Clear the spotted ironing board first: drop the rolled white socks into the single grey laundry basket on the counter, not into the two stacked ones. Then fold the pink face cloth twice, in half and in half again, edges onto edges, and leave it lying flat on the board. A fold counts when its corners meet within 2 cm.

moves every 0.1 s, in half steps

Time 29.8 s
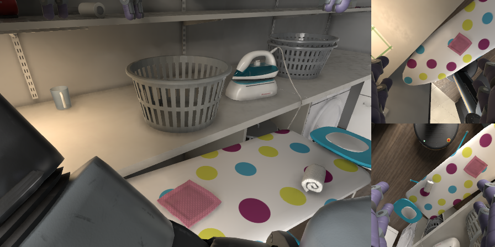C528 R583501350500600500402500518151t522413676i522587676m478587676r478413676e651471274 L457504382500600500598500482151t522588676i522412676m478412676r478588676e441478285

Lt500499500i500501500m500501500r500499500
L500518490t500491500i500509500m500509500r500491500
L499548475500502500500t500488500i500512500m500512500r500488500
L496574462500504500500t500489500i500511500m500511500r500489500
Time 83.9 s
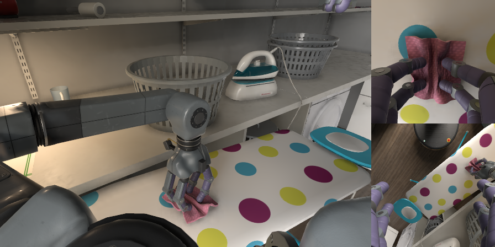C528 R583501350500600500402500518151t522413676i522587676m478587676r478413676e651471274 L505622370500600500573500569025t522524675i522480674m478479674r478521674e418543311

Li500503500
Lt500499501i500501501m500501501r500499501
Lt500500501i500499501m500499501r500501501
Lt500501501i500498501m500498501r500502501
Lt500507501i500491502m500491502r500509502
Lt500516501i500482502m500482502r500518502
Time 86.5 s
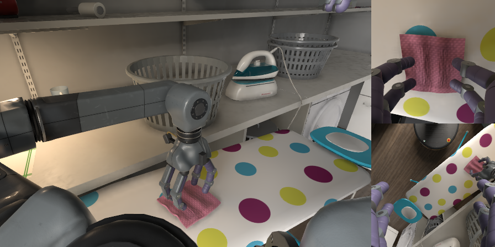C528 R583501350500600500402500518151t522413676i522587676m478587676r478413676e651471274 L505617370500600500573500569062t522541676i522459676m478460676r478541676e418542311

Lt500488500i500512500m500513500r500487500
Lt500488500i500513500m500512500r500487500
Lt500493498i500511497m500511497r500489497
Lt500498500i500502500m500503500r500497500
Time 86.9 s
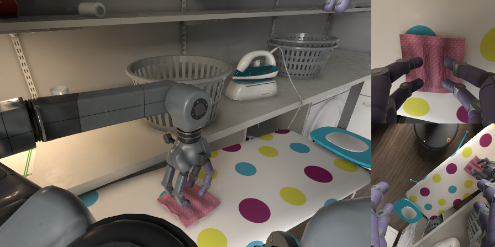C528 R583501350500600500402500518151t522413676i522587676m478587676r478413676e651471274 L505617370500600500573500569033t522527675i522475675m478475675r478526675e418542311

Lt500493498i500509497m500510497r500490497
L500510500500496500500t500485495i500520493m500521493r500479493
L500520498500490500500t500500501i500499501m500498501r500501501e500496500
L501524496500492500500t500505502
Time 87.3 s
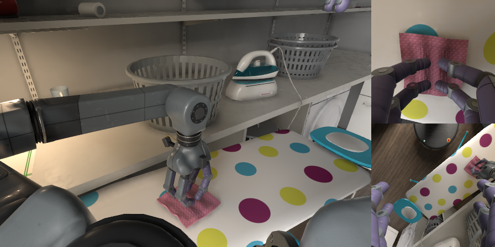C528 R583501350500600500402500518151t522413676i522587676m478587676r478413676e651471274 L505620370500600500570500572017t522520674i522483673m478484673r478516673e418542311

L500522498
L500514498m500494501
hold
Lt500501500
Lr500503500
Lt500498500i500502500m500501500r500499500
Lt500496500i500504500m500504500r500496500
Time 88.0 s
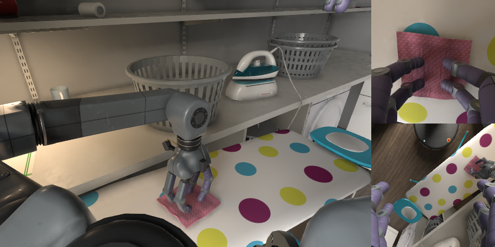C528 R583501350500600500402500518151t522413676i522587676m478587676r478413676e651471274 L505622370500600500569500572031t522525676i522475676m478475675r478524675e418542311

hold
Lt500496500i500505500r500496500
Lt500496500i500504500m500504500r500496500
Lt500496500i500505500r500496500
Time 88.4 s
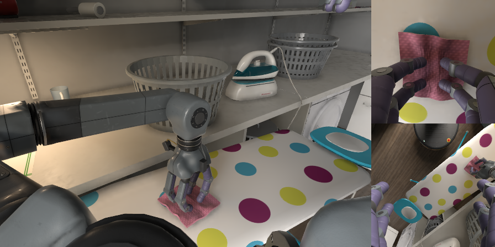C528 R583501350500600500402500518151t522413676i522587676m478587676r478413676e651471274 L505622370500600500569500572021t522520676i522480676m478479675r478520676e418542311

Lt500496500i500505500m500504500r500496500
Lt500496500i500505500m500504500r500496500
Lt500496500i500505500m500504500r500496500
Lt500496500i500505500m500504500r500496500
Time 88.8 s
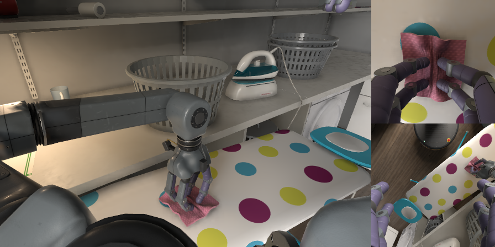C528 R583501350500600500402500518151t522413676i522587676m478587676r478413676e651471274 L505622370500600500569500572011t522515676i522485676m478483676r478516676e418542311

Lt500496500i500505500m500504500r500496500
L498504500t500496500i500505500m500504500r500496500
Lt500496500i500505500m500504500r500495500
Lt500495500i500505500m500504500r500495500
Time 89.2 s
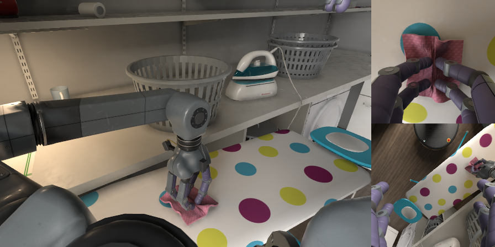C528 R584501350500600500402500518151t522413676i522587676m478587676r478413676e651471274 L505622370500600500569500572003t522512676i522489676m478487676r478512676e418542311

Lt500495500i500506500m500504500r500495500
L500504500t500499499i500502499m500505500r500495499
Lm500505500r500494500
Lt500499499m500506500
